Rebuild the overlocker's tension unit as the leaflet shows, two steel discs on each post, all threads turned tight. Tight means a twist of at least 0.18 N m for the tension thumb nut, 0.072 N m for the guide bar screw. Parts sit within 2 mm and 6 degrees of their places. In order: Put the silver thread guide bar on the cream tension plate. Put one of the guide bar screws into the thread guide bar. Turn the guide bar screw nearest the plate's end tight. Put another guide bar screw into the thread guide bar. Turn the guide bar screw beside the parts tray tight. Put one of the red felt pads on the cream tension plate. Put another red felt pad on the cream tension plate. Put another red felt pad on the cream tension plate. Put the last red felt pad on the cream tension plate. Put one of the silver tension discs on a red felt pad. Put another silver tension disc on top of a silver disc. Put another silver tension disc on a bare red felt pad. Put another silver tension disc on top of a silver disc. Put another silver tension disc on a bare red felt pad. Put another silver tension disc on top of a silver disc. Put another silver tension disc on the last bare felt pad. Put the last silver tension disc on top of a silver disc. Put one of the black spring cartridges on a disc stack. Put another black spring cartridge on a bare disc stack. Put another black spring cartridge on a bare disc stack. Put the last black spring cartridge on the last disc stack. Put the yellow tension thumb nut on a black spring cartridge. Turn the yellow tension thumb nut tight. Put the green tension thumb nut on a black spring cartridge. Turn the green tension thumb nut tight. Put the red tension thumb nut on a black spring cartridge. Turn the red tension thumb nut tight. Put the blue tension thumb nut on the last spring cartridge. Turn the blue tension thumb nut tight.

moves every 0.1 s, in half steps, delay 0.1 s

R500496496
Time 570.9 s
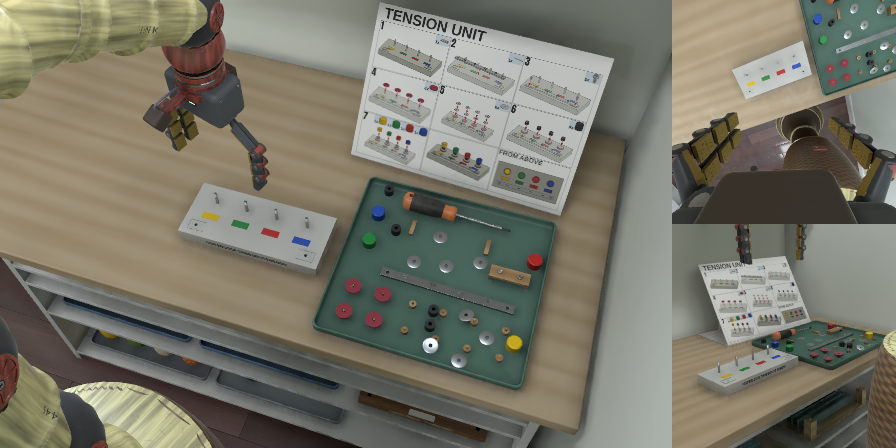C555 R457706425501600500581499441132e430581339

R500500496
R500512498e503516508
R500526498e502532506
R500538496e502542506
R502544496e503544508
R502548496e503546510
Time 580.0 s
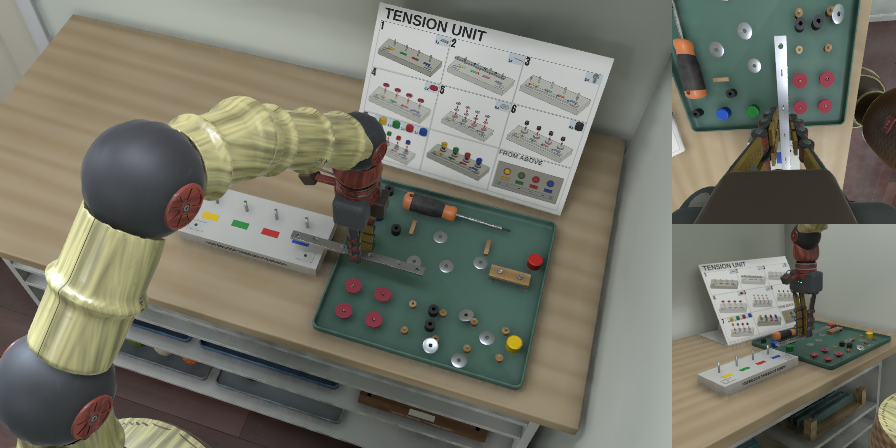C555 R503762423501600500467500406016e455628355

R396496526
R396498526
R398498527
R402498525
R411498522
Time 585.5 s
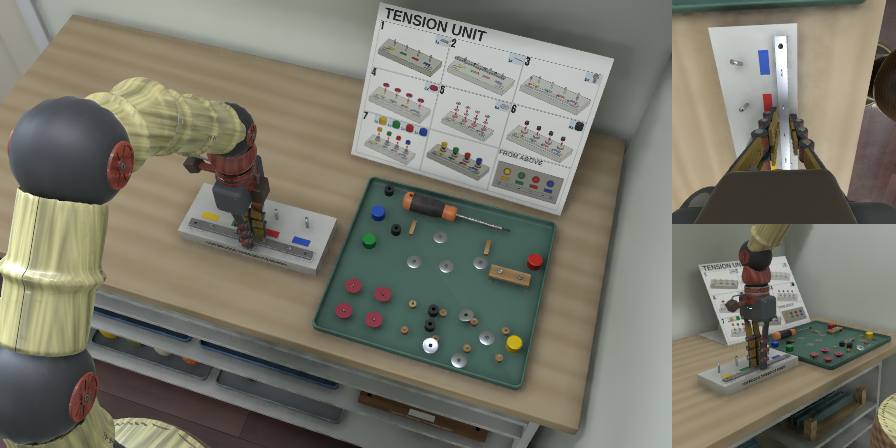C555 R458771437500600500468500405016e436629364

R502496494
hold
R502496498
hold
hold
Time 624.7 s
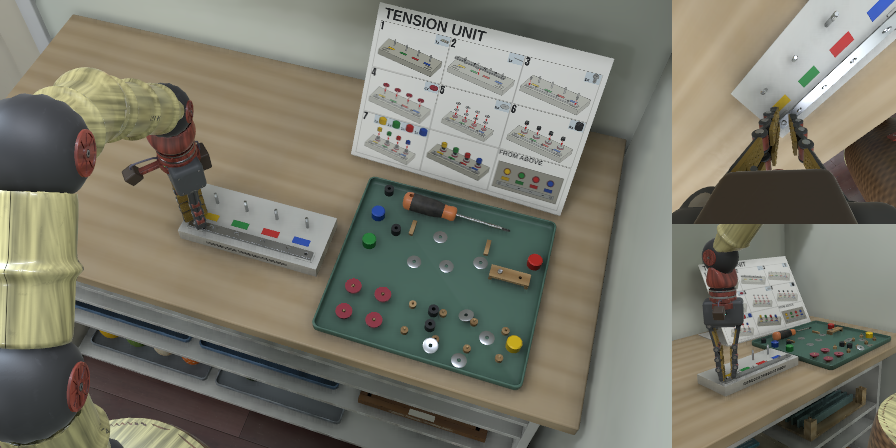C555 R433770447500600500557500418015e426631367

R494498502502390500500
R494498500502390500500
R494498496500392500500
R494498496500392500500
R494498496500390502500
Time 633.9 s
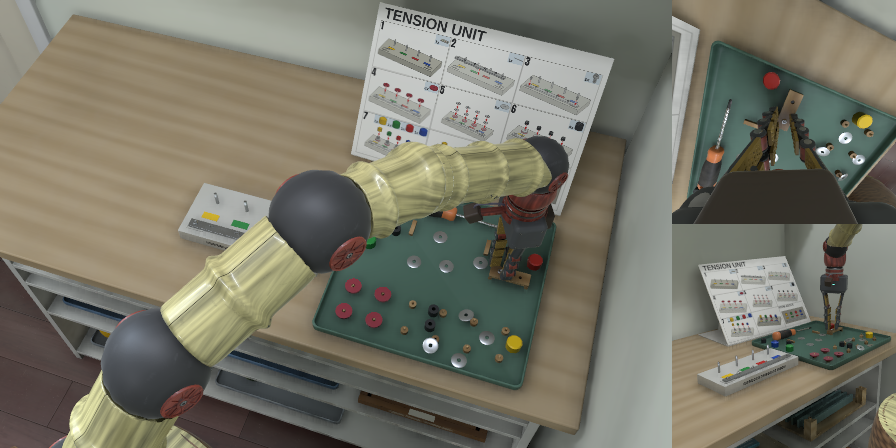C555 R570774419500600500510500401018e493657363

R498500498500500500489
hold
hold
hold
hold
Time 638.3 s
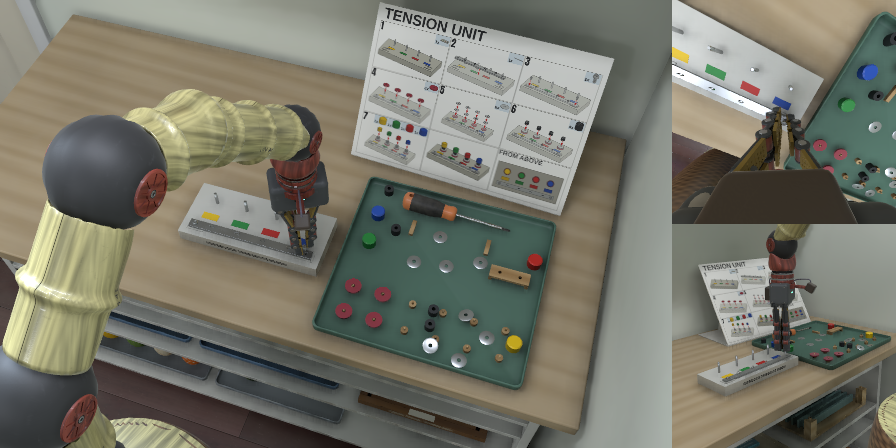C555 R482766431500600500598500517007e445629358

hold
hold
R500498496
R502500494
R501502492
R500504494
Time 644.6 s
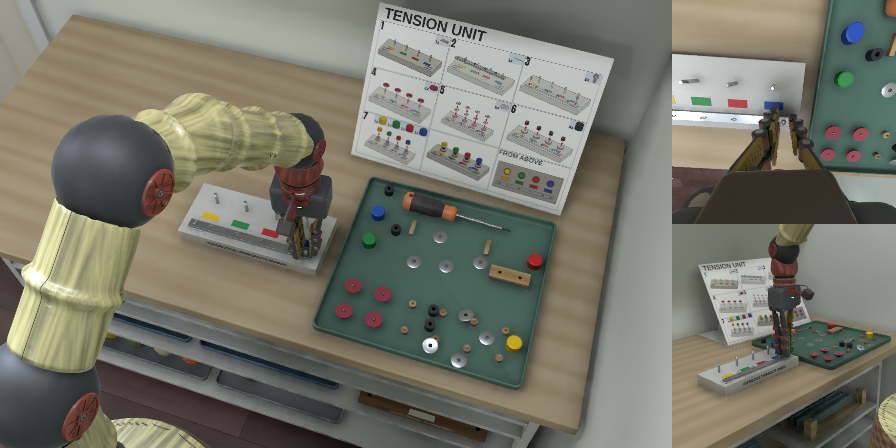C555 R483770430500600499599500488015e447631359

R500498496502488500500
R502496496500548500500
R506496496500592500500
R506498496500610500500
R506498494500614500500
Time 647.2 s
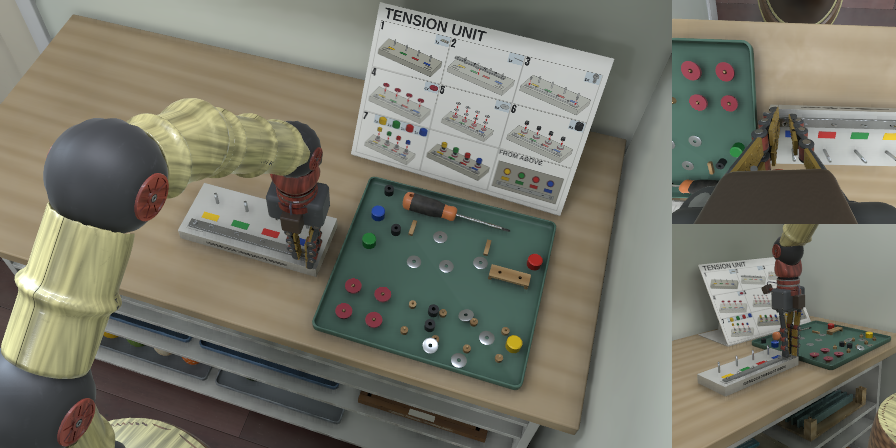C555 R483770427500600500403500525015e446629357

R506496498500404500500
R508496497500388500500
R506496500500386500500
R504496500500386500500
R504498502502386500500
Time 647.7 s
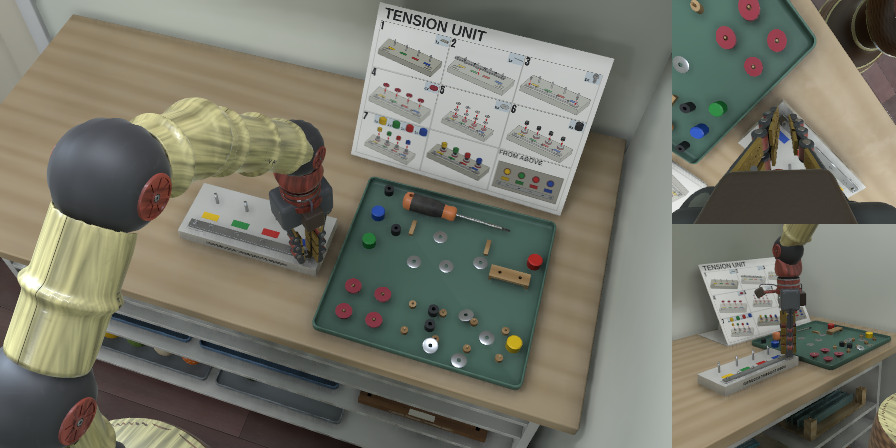C555 R484770427500600500420500440015e446630358

R504498504502386500500
R504496504500386500500
R502496504500386500500
R500498502500386500500
R498498502500386500500
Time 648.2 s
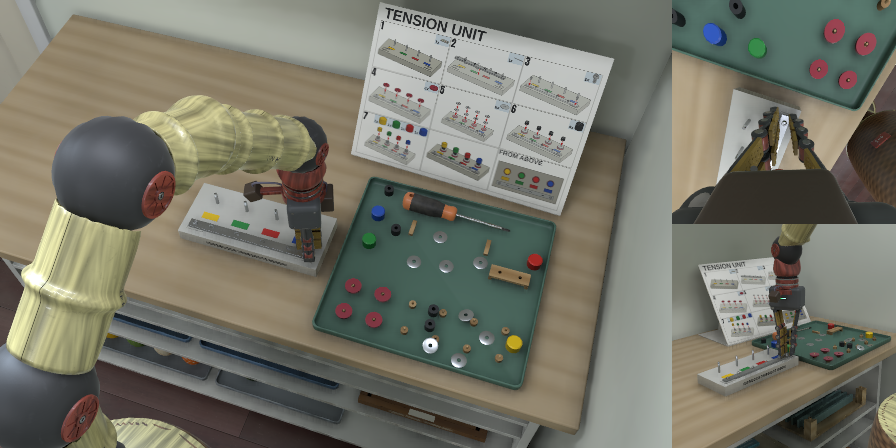C555 R485770428500600500515500401015e447630359

R498496502502386500500
R498496502502386500500
R496496502500386500500
R494496500500386500500
R494496500500394500491
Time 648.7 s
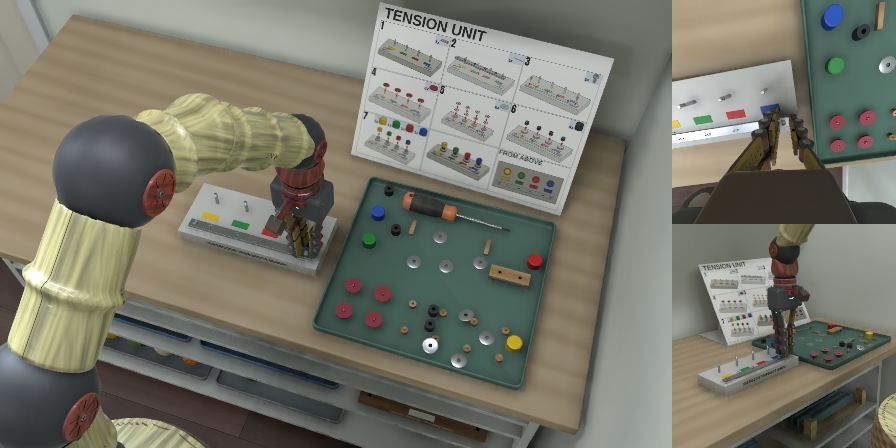C555 R484770430500600500594500466015e447631360

R496498498500436500500
R500498498500488500500
R504496496500548500500
R506496496500592500500
R506496494500610500500
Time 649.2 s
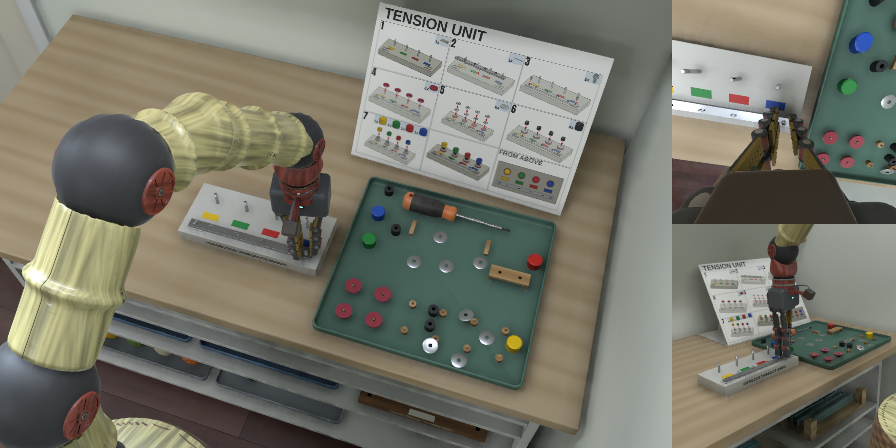C555 R484770430500600499598500479015e447631360

R506498494500614500500
R506498494500614500500
R505496492500614500500
R503496492500614500500
R503496490500614498500
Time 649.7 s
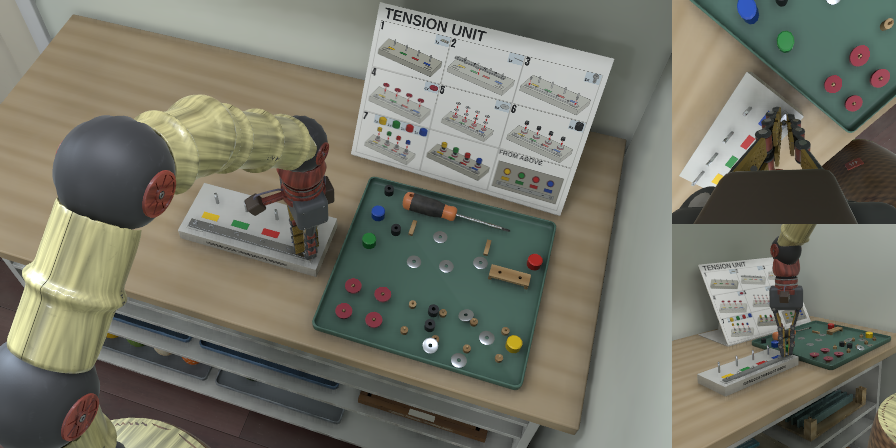C555 R484770429499600500528500404008e447631359

R501496490500614498500
R499496490500614500500
R499496490500614500500
R497496492498614500500
R495498492498614500500
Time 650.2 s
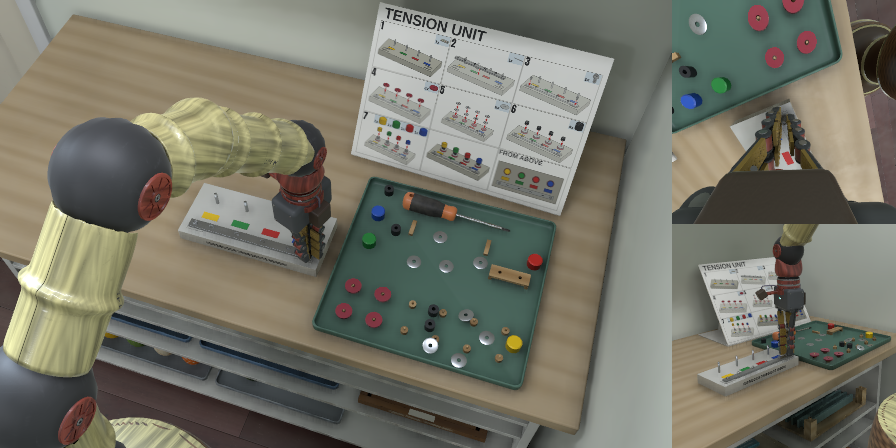C555 R484770427500600501429501430008e447630358

R495498492500614500500
R496498494500614500500
R496498496498606500507
R498498496498564500500
R500498496500522500500
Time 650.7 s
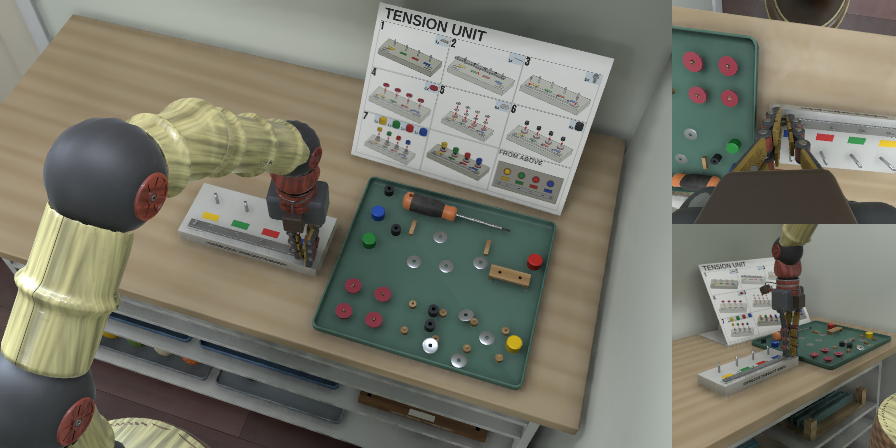C555 R483770427501600500403501523008e446630358

hold
hold
R498496498
hold
hold
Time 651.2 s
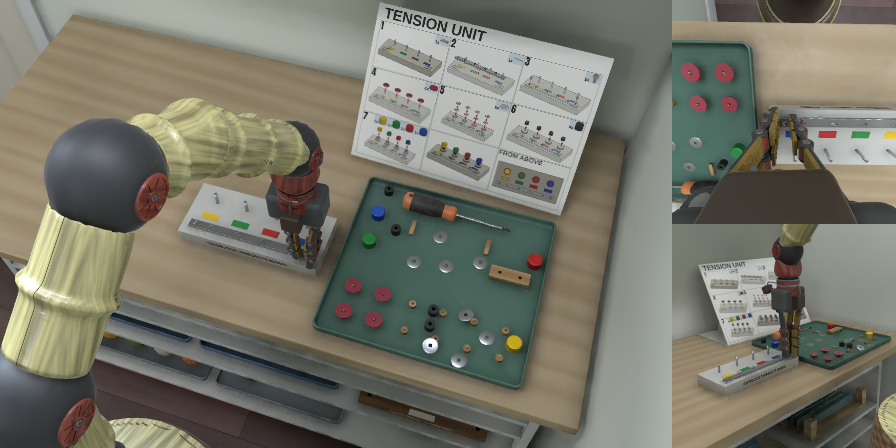C555 R483770427501600500404501526015e446630357

hold
R504496498500452500500
R506496498500402500500
R506498498500386500500
R506498498500386500500
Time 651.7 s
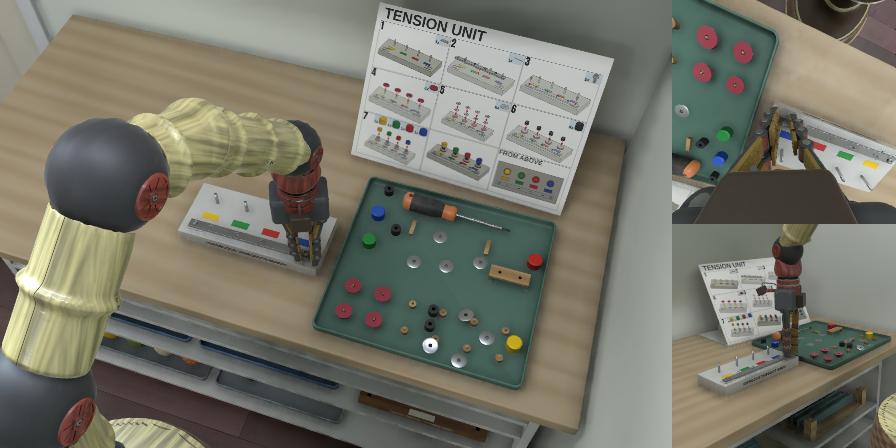C555 R483770427501600500402501480015e446630358

R506496500500384500500
R506496502500384500500
R504496504502386502500
R504498504502386502500
R502498504500384500500
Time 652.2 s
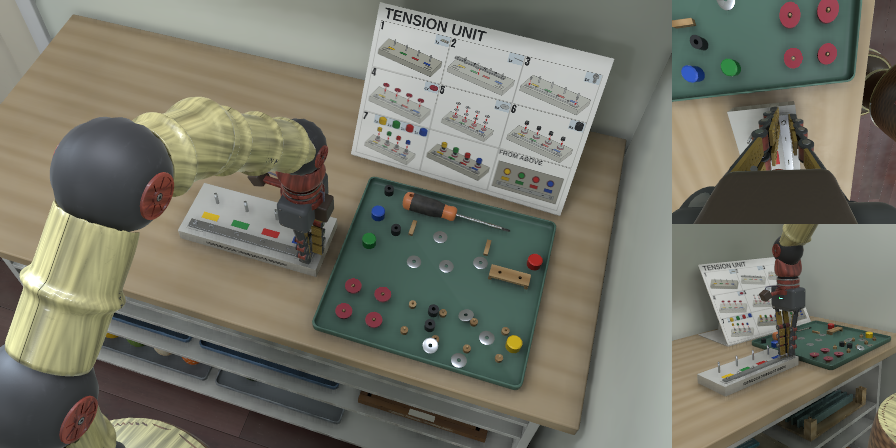C555 R484770428500600500462500408015e447630358

R500496504500384498500
R498496504502386500500
R498496502502386500500
R498498500500386500500
R496496502500384500500
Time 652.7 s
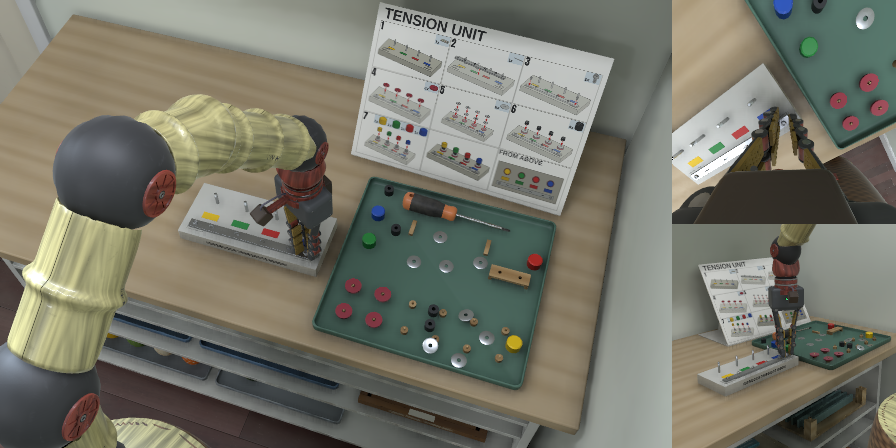C555 R484770429500600500572500431015e447631359

R494496502500384500500
R494496498502394500491
R496498496502436500500
R500496496500488500500
R504496498500548500500
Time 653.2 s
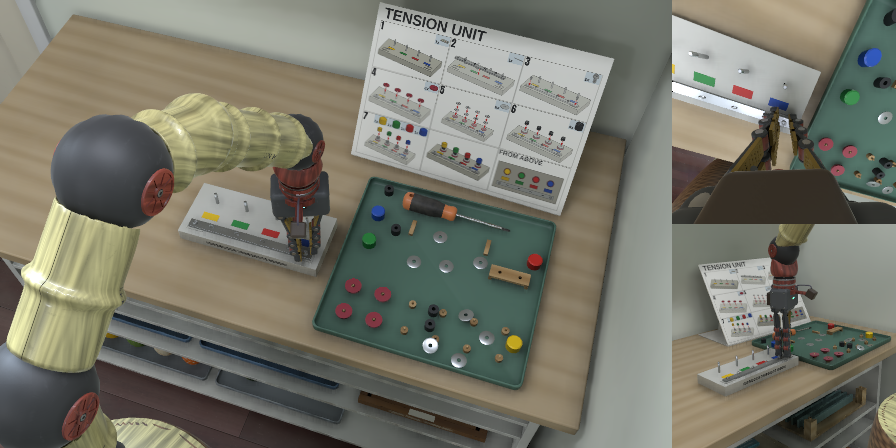C555 R483770430500600500600500506015e447631360

R506498498500592500500
R506498496500610500500
R508496493500614500500
R508496493500614500500
R505496492500614500500
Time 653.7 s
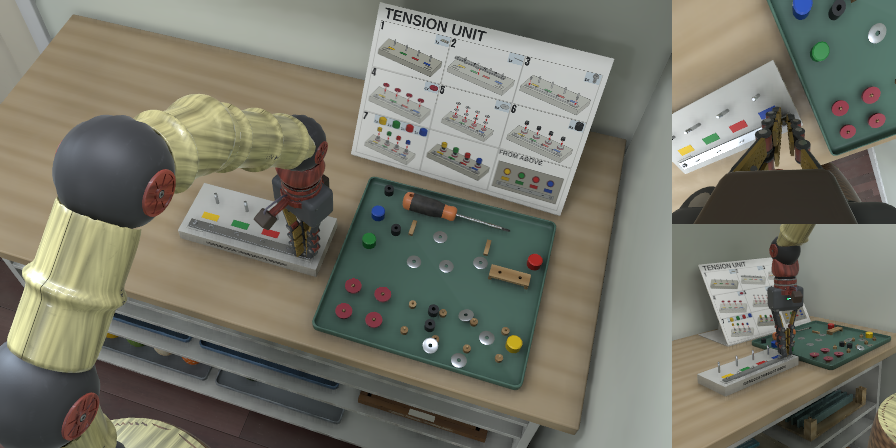C555 R484770429499600500567500426008e447631359

R503496492500614500500
R503496490500614500500
R501496490498614500500
R499498490498614500500
R497498490498614498500
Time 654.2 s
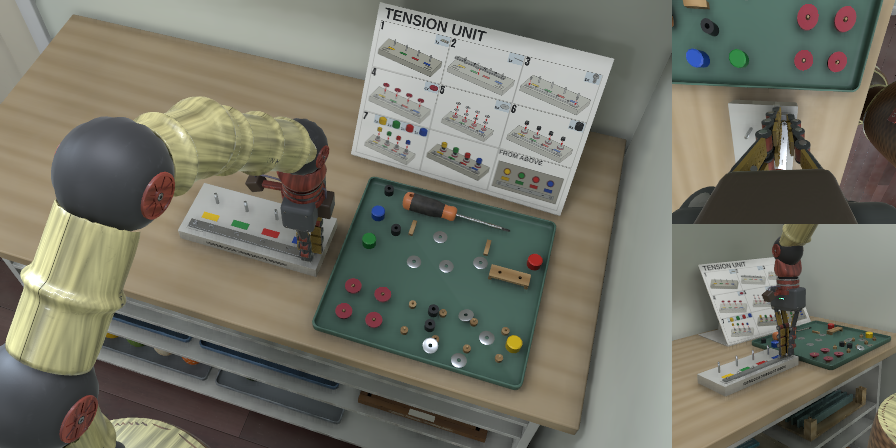C555 R484770428499600500466500406008e447630358

R497498492500614498500
R495498492500614500500
R496498494500614502500
R496498494498614500500
R494498496498606500507
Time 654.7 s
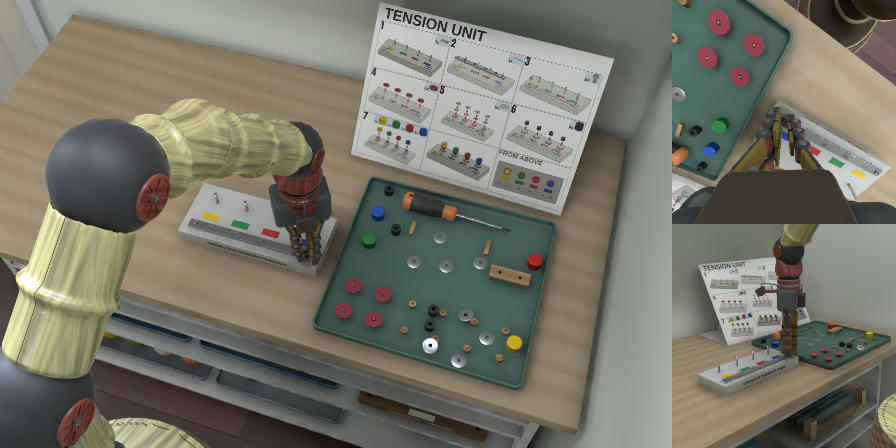C555 R483770427500600501401500485008e446630357

R496498496500566500500
hold
hold
hold
hold
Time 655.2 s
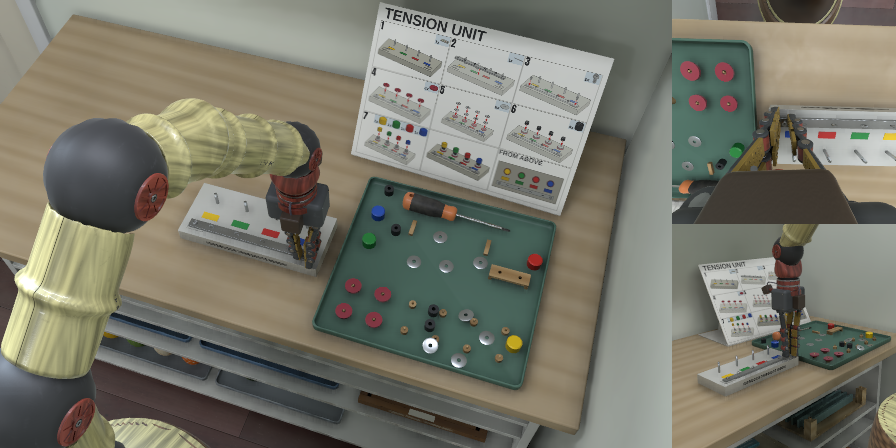C555 R483770427500600500403500525015e446629357

hold
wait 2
R504496498500452500500
R506496498500404500500
R508496497500388500500
R506496500500386500500
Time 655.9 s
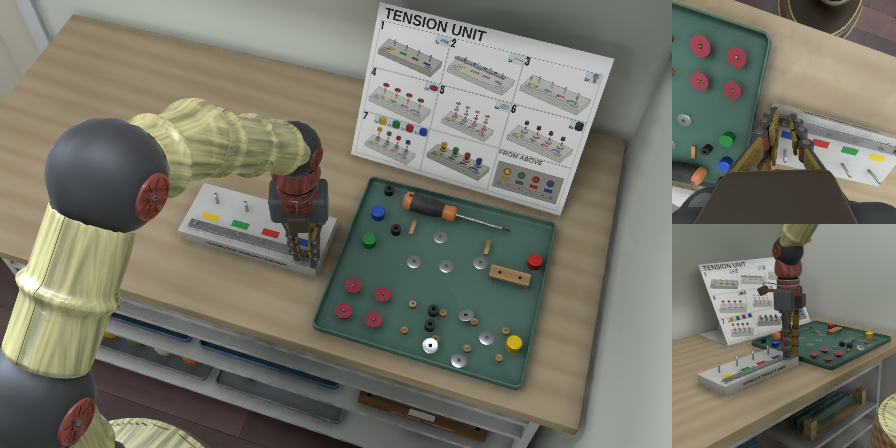C555 R483770427500600500401500490015e446630358

R506496502500386500500
R506496502502386500500
R504496502502386500500
R502496502500386500500
R502498504500386500500
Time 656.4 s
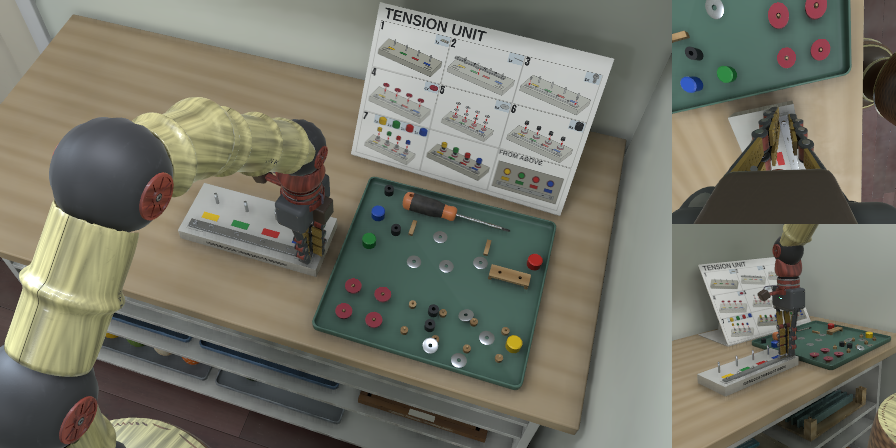C555 R484770427500600500462500408015e447630358

R500498504500386500500
R498496504500386500500
R498496504502386500500
R496496502502386500500
R496496500500386500500
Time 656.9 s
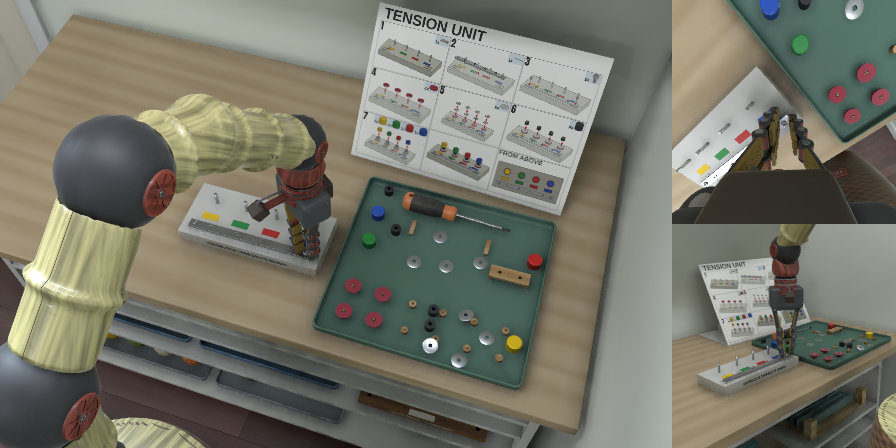C555 R484770429500600500564500423015e447631359

R494496500500384500500
R494498500500394500491
R498498498500436500500
R500496496500488500500
R504496496500548500500
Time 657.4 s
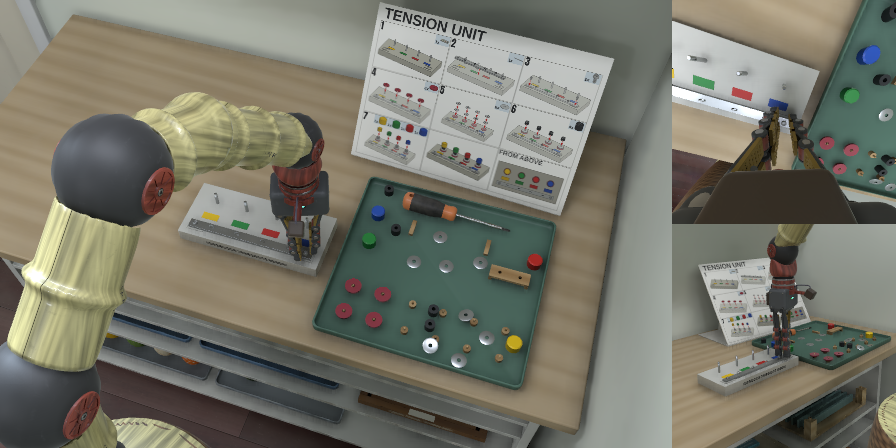C555 R483770430500600499600500505015e447631360

R506496496500592500500
R508498495500610500500
R508498493500614500500
R508498493500616500500
R505496492500616498500
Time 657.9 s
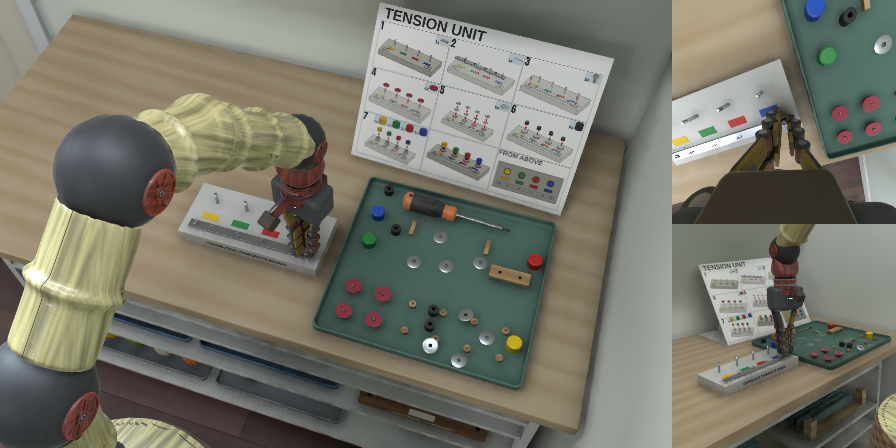C555 R484770429499600500574500433008e447631360

R503498492500614498500
R503498490500614500500
R501498490500614500500
R499498490500614500500
R499498490498616500500
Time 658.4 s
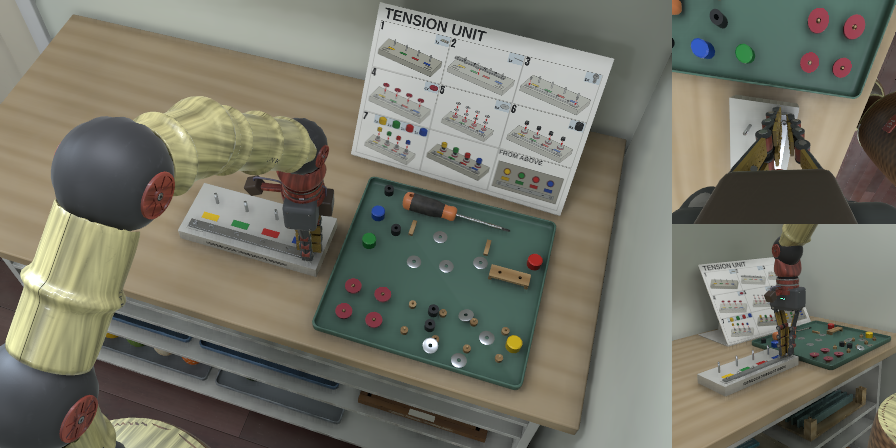C555 R484770428500600500476500403007e447630358

R497498492498614500500
R495498492498614500500
R495498492500614500500
R496498494498614500500
R496498496498606500507
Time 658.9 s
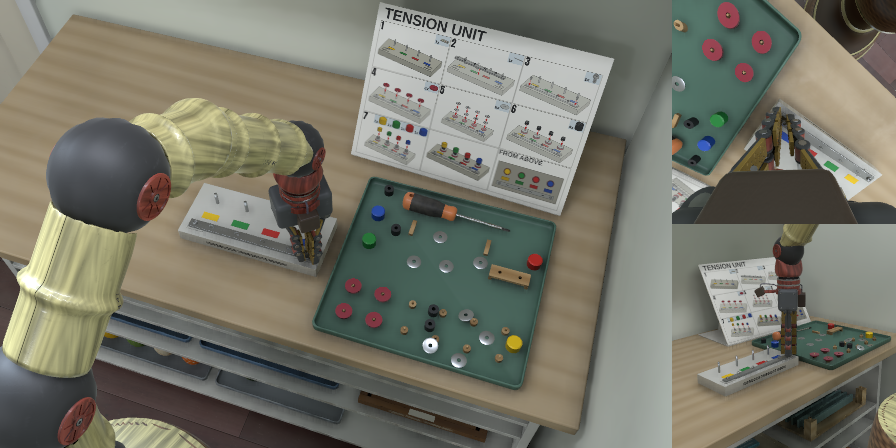C555 R483770427500600501403500476007e446630357

R496498496498566500500
hold
R500498496500502500500
hold
hold
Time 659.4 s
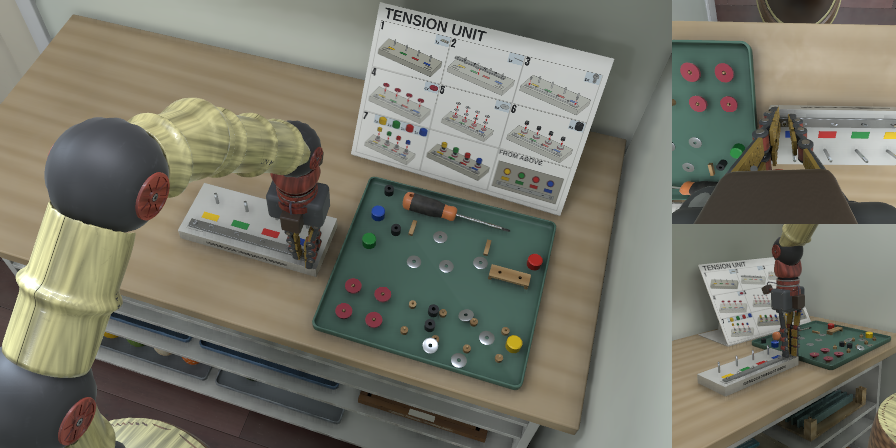C555 R483770427500600500403500526015e446630358

hold
hold
R504496498500452500500
R506496498500404500500
R506496498502386500500
R506498498502386500500
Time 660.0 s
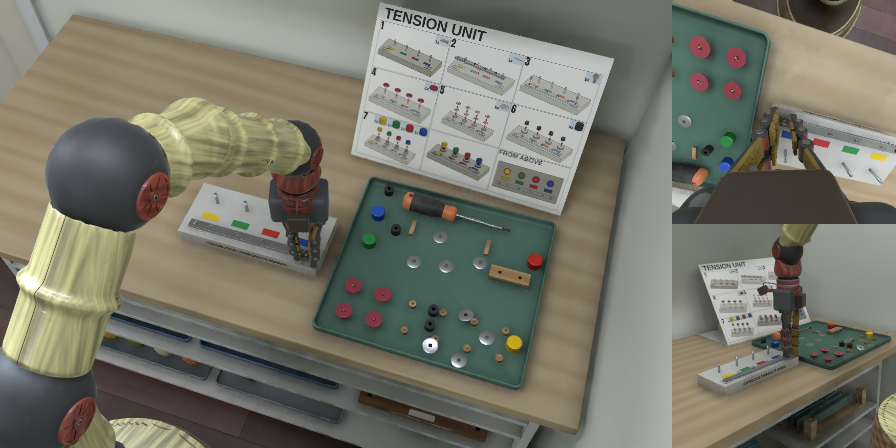C555 R483770427500600500400500491015e446630358

R506496500500386500500
R506496502500384500500
R504496504500384500500
R504498504502386500500
R502496504502386500500
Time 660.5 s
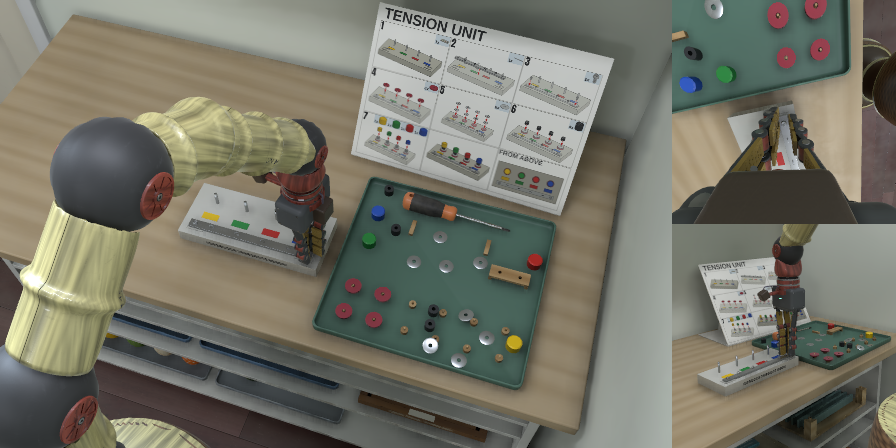C555 R484770427500600500462500408015e447630358

R500496502500386500500
R498496502500386500500
R498498504500386500500
R496498502502384500500
R494496502502384500500
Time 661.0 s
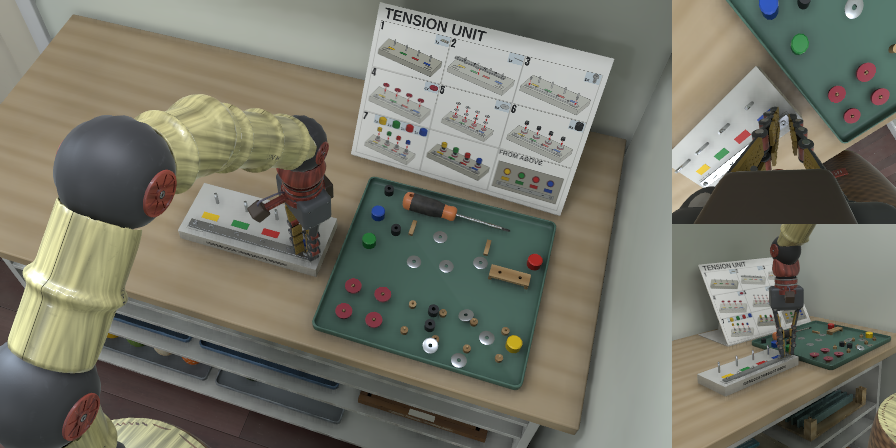C555 R484770429500600500564500423015e447631359

R494496500500386500500
R496498498500394500492
R498498498500436500500
R500496498500488500500
R502496498500548500500
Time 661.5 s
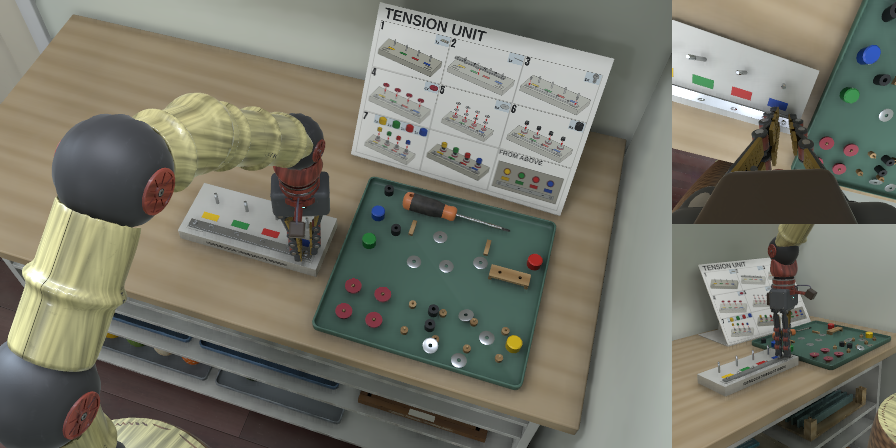C555 R483770430500600499600500505015e447631360

R506496496500592500500
R506498494500610500500
R508498493500614500500
R505498492500614500500
R505496492500614500497
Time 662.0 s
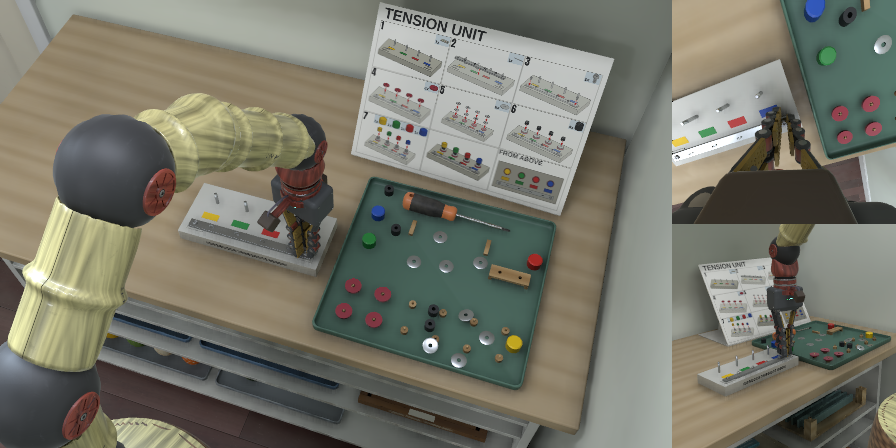C555 R484770429499600500574500433008e447631360

R503498490500614500500
R501496490500614498500
R501496490498614498500
R499498490498614500500
R497498490500614500500
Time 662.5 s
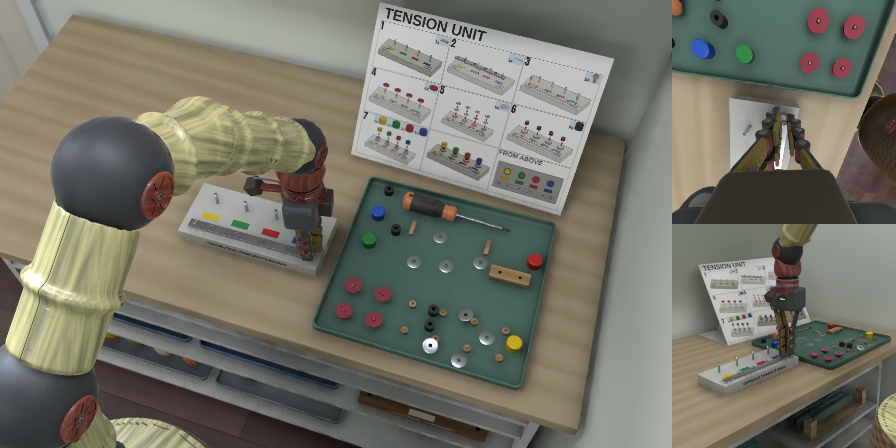C555 R484770428500600500476500403007e447630358

R497498492500614500500
R495498492498614500500
R496498494498614500500
R494498494500614500500
R494498496500606500507
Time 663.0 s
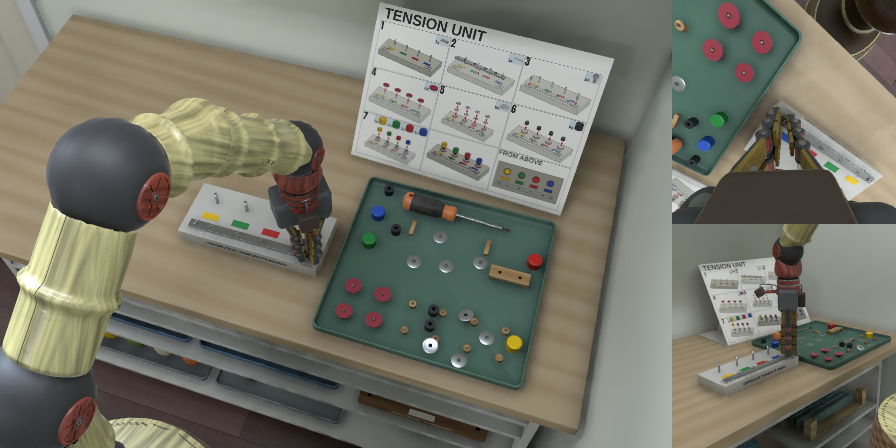C555 R483770427500600500403500475007e446630358

R498498496500566500500
hold
hold
hold
hold
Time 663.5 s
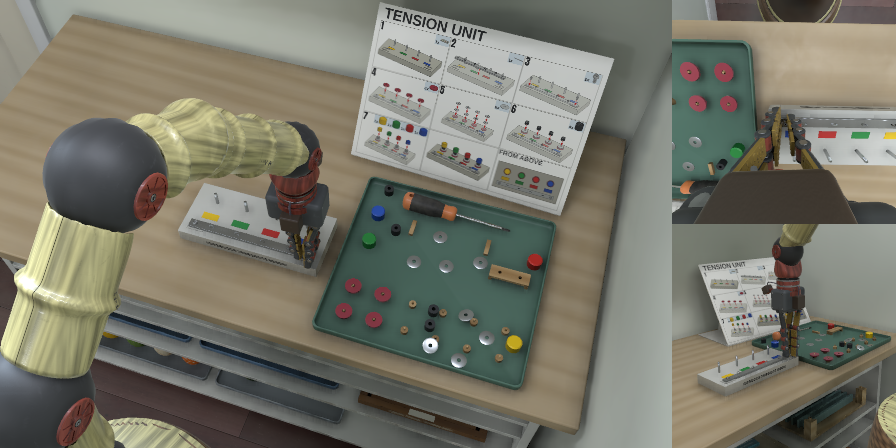C555 R483770427501600500403501526011e446629357

R498498498
hold
hold
hold
R502498498500452502500
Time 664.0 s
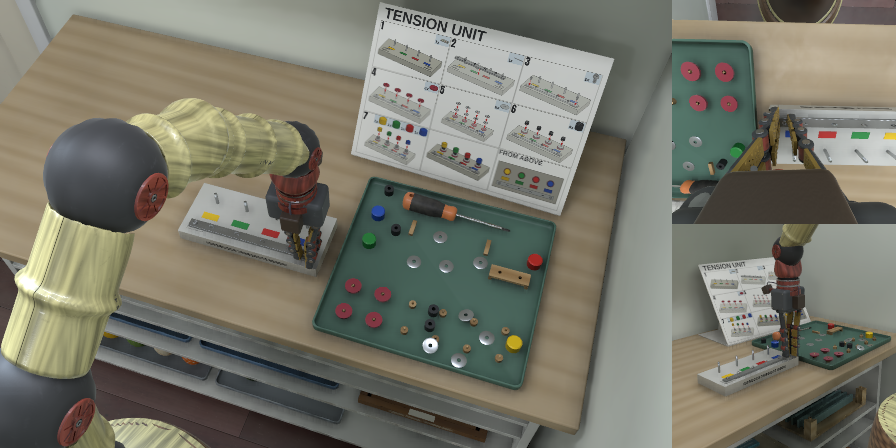C555 R483770427501600500403501526014e446630357

R504498498500404500500
R506498498500386500500
R506496498500384500500
R506496500500386500500
R506496502502386500500
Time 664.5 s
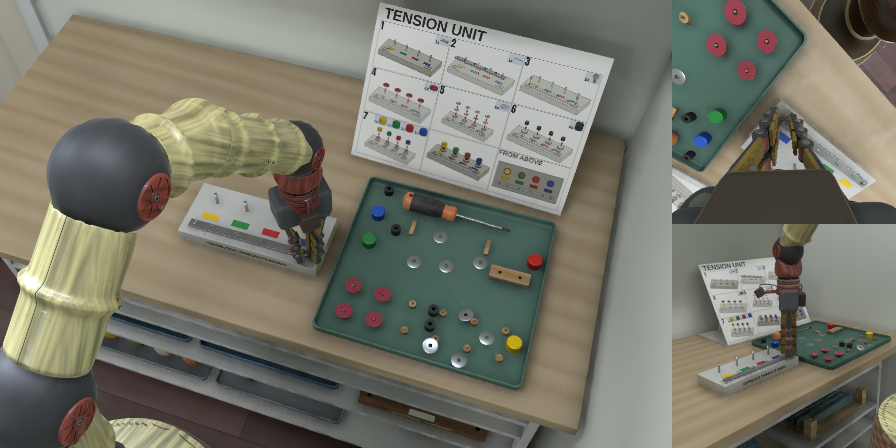C555 R484770427500600500414500449015e446630358

R504496504502384500500
R504496504500384500500
R502496504500386500500
R500498504500386500500
R498498502502386500500
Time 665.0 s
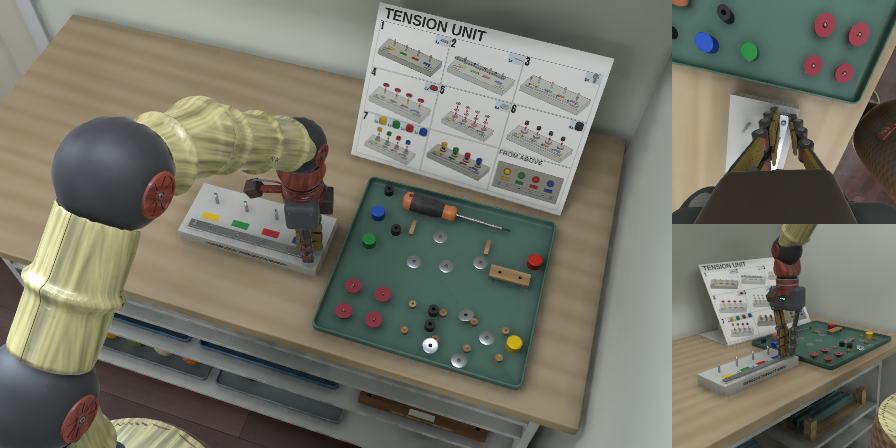C555 R485770428500600500505500400015e447630359

R498496502502386500500
R496496502500386500500
R496498502500384500500
R494498500502384500500
R494496498502394500492
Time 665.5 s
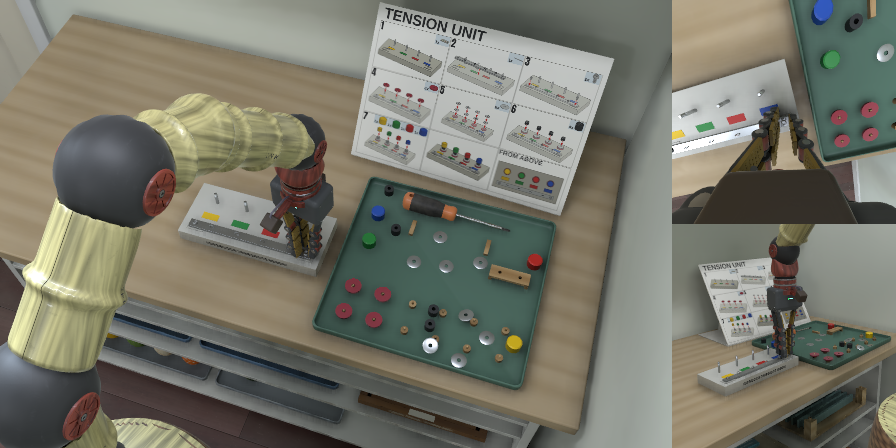C555 R484770430500600500590500457015e447631360

R496496498500436500500
R500496498500488500500
R504498498500548500500
R506498496500592500500
R508496495500610500500
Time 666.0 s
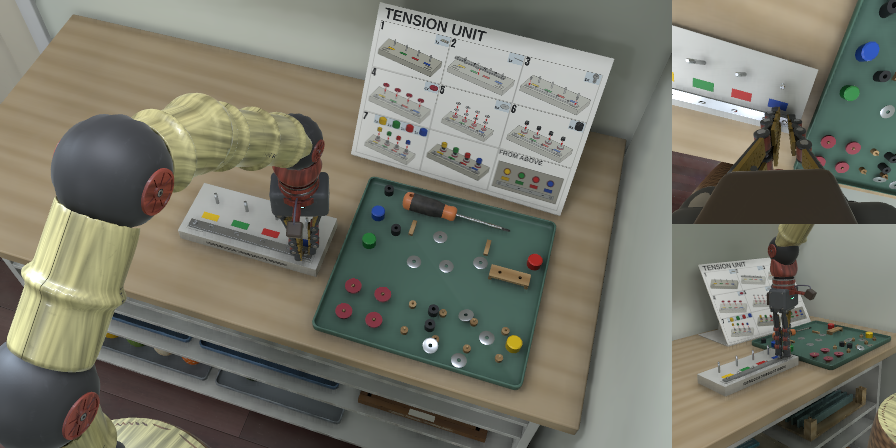C555 R483770430500600500600500499011e447631360

R506496494500614500500
R505496492500614500497
R503496492500614500500
R503496490500614500500
R501496490498614500500
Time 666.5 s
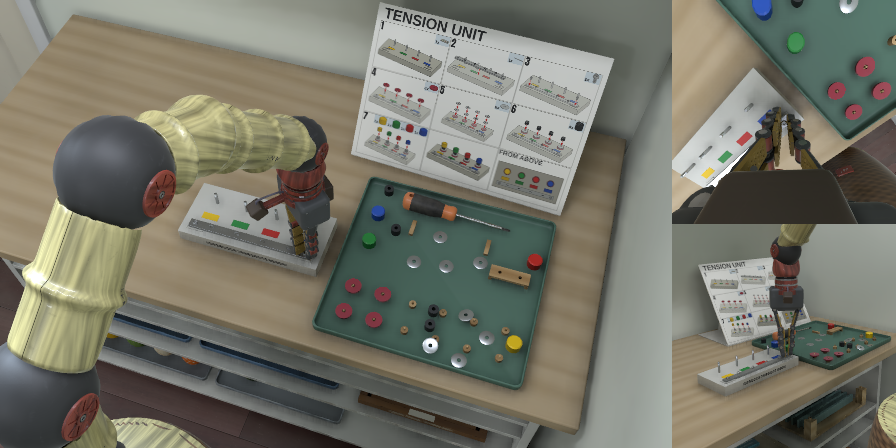C555 R484770429500600500540500408008e447631359

R499496490498614500500
R499496490500614500500
R497496490500614500500
R495496492498614500500
R495496492498614500500
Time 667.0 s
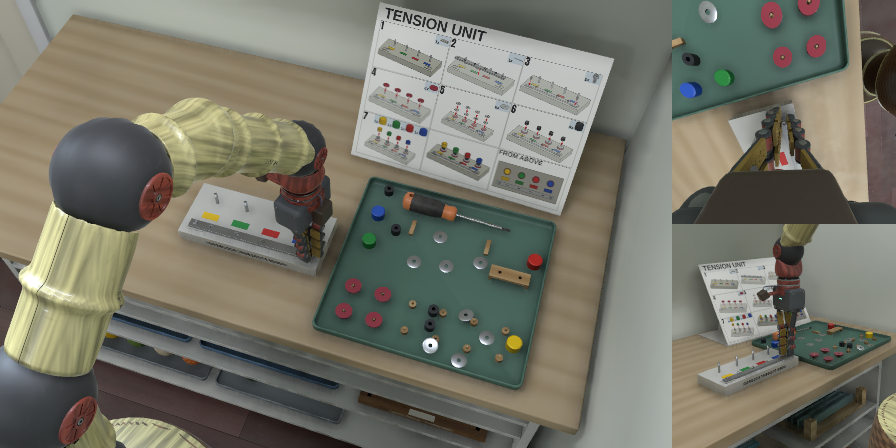C555 R484770427500600501438501422008e447630358

R494498494500614500500
R494498494500614500500
R494498496500606502507
R496498496498566502500
hold
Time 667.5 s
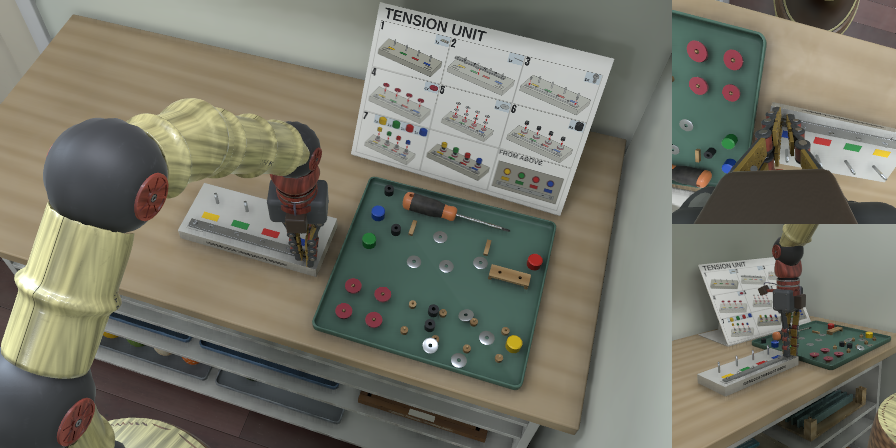C555 R483770427501600501401501515008e446629357

R500498496500502500500
hold
R500498498
hold
hold
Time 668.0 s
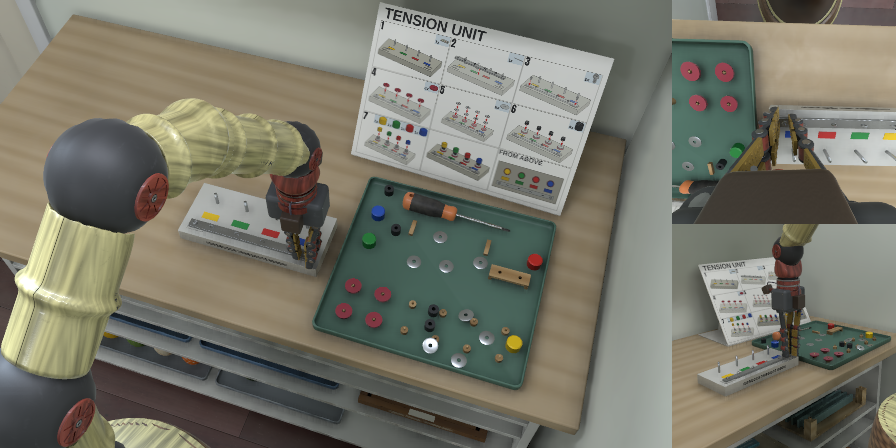C555 R483770427500600500403500525015e446630357

hold
R502498498500452500500
R506498498500404500500
R508496497500386500500
R506496500502386500500
R506496502502386500500
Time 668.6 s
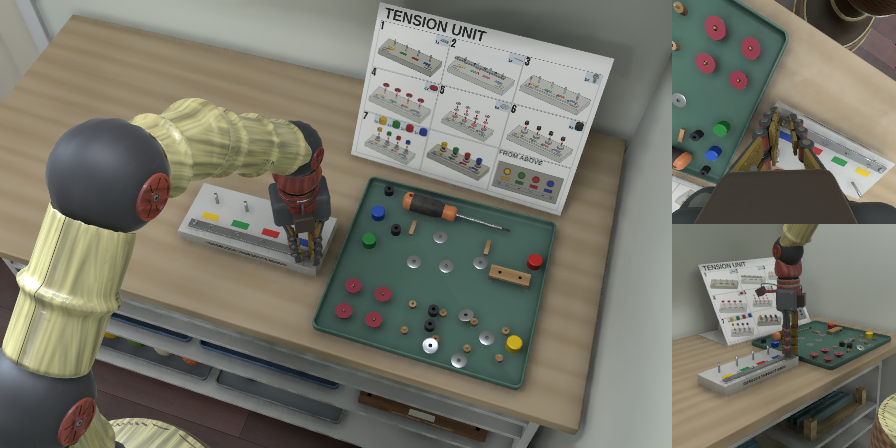C555 R483770427500600500405500469015e446630358

R506496502500386500500
R504496502500386500500
R502498502500386500500
R502496504502386500500
R500496504502384500500
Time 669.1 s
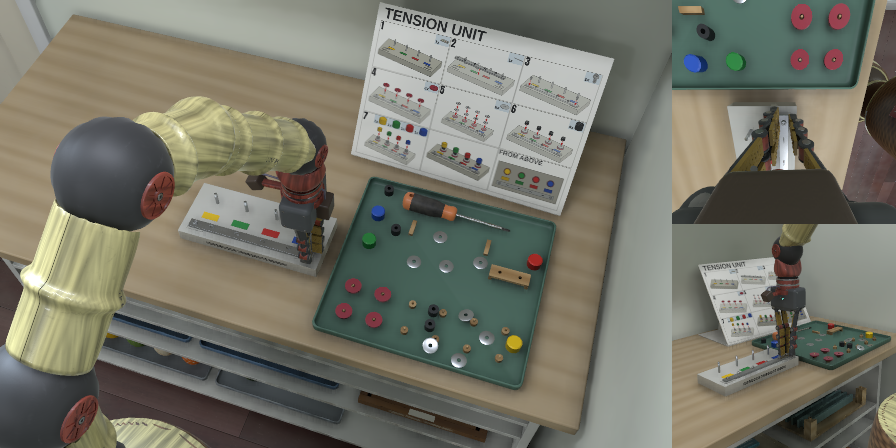C555 R484770428500600500482500402015e447630359

R500496504500384500500
R498498502500386500500
R496498502500386500500
R494496500502386500500
R494496500502386500500
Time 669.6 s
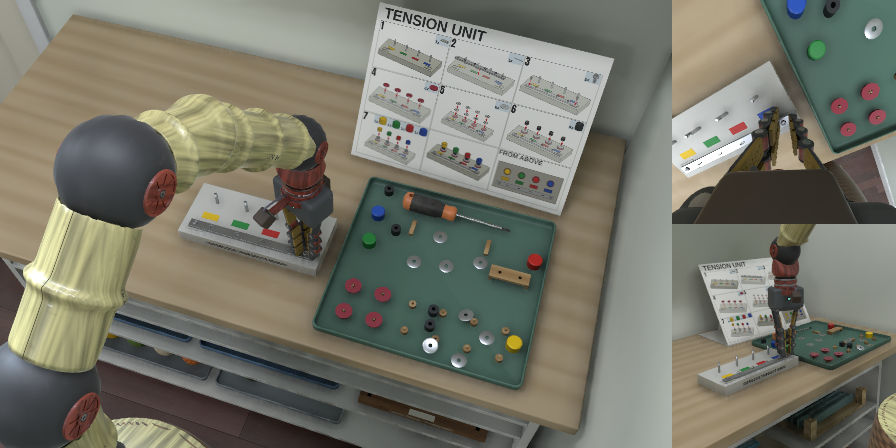C555 R484770429500600500579500439015e447631360

R496496500500394500491
R498498498500436500500
R500498498500488500500
R502496496500548500500
R506496496500592500500
